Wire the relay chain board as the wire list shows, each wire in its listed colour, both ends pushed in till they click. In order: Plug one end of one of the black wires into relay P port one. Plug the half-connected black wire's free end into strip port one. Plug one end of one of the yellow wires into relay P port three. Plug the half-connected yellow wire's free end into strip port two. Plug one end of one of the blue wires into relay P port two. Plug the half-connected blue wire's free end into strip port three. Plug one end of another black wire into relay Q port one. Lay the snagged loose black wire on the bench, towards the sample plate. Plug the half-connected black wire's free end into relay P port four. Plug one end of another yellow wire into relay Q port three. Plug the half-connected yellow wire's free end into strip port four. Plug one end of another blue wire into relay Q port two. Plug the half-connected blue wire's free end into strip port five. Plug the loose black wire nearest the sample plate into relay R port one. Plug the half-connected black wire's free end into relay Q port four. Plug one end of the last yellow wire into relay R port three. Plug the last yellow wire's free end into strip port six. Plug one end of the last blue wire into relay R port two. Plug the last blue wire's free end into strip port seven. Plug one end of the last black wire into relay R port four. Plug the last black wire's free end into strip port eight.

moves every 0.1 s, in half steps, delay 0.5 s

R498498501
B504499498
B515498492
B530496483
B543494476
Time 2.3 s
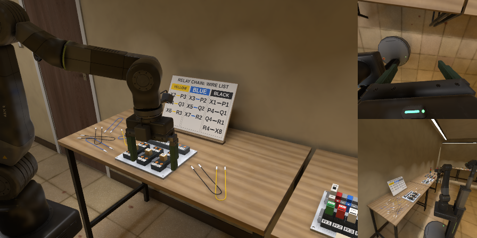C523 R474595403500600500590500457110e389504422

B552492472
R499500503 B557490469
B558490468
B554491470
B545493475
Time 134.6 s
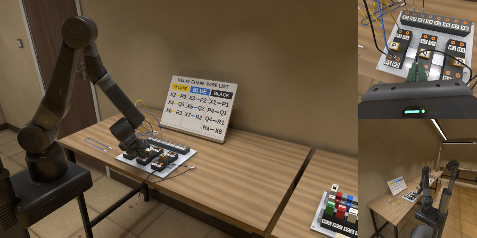C523 R446655519517580557596500471005e411517492

hold
hold
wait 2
R497476493
R495448485500500500516
R493418481494494501500
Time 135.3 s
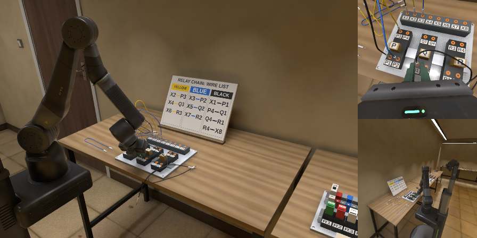C523 R446656519517580558596500471014e412517491

R498396481486488502500
R502378486476480505500
R509370491468474506500
R520366495462470505500
R534370497460466504500
R565394498456464501500
R597430498454464497500
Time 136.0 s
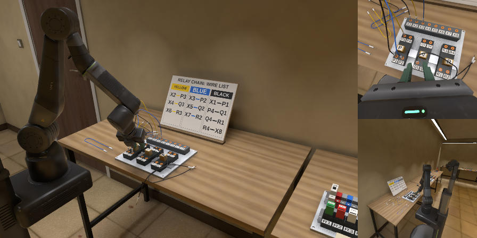C523 R446636515513584553597500477030e386506492

R611494501456464496500
R605552501457466494500
R580590502463468491500
R553602504469472490500
R530596503478478491500
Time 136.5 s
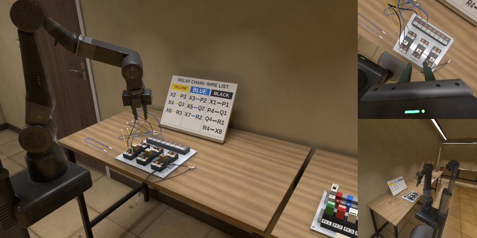C523 R457604513499598520600499507030e377504496

R516580501485484492500
R504546500491492495500
hold
R498500501
hold
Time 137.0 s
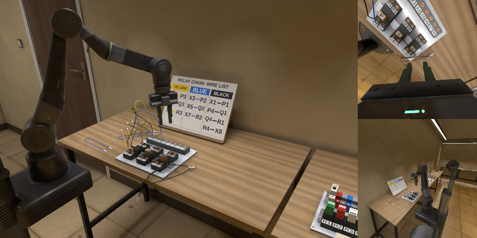C523 R478621513504599486594501534030e400513509

R497500499500504500500
R496504495500524496500
R497506493500548491500
R497508493500558491500
R497508493500560491500
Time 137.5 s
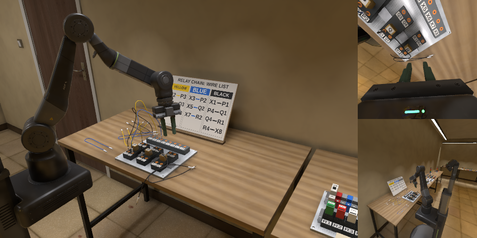C523 R480629513508598481592500539030e404515511

R495506494498560492500
R496504495497560493500
R496504497495560494500
R496506497495560494496
R495506498495560494500
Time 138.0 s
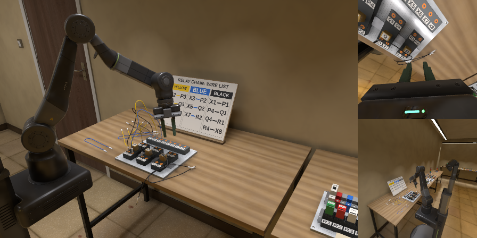C523 R480631512506597478600495505030e405516512

R495504498494560496500
R496504497494560496500
R496506497494560496500
R496504500493560499500
R498504501493560499500
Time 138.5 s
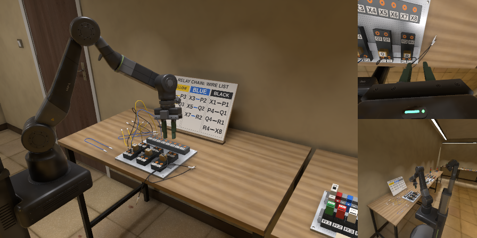C523 R479633511499596473586488451030e409519513

R498504501493560499500
R497504499494560501500
R497504499495560503500
R500504500495560503500
R501504502495560503500
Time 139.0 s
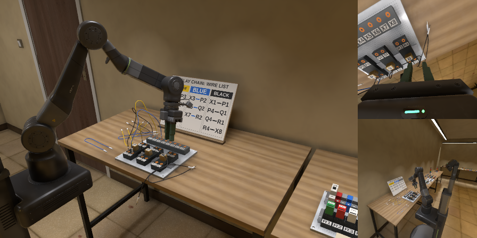C523 R479634510485595471546481413026e416524515

R500504500495560503500
R500502500495560503500
R500502500495560504500
R502504499496560506500
R504504500496560506500
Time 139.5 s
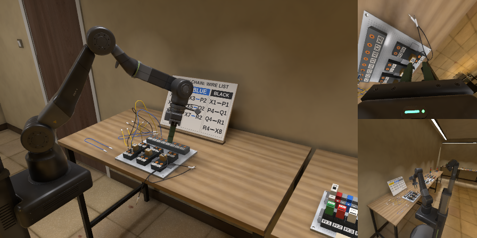C523 R480636511469593479493476403026e423529513

R504504498498560505500
R504504498498560505500
R504504498498560505500
R504504498499560507500
R505504497501560506500
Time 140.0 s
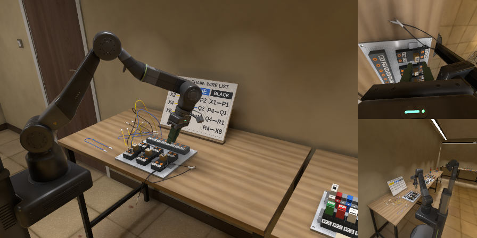C523 R481637511457590496443470423026e429533509

R505504496501560506500
R505502496503560505500
R505502496503560505500
R506504493503560505500
R506504493503560505500
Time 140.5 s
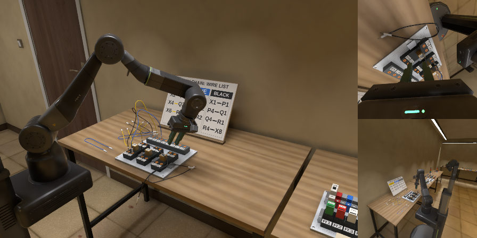C523 R482639510456588519413464466026e431534502

R504504494504560505500
R504504494506560504500
R503504492506560504500
R505504491506560504500
R505504491506560504500
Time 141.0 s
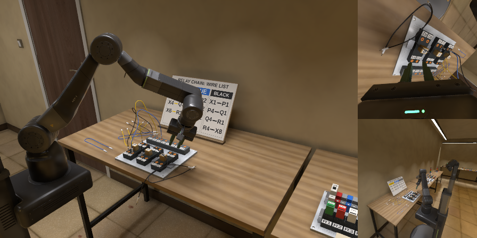C523 R485640509469585543410459517026e429531494

R502504490506560504500
R502504490507560501500
R502506490507558501500
R502506490509558500500
R501506488509560500500
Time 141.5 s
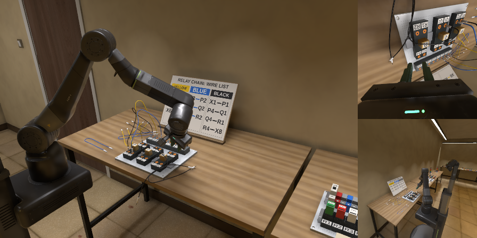C523 R486642507495581558435453560026e424526487

R501506488508560498500
R501508488508558498500
R502514486508548498500
R503518483505536497500
R503514488504518498500
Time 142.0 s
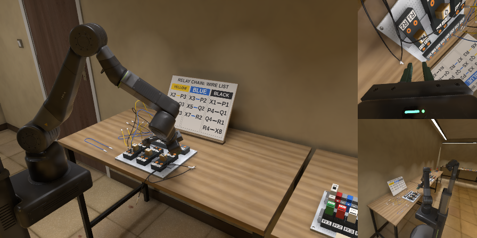C523 R487644504527577558477447581026e418521485

hold
R498498501500500500500
hold
hold
R511508504500500500496
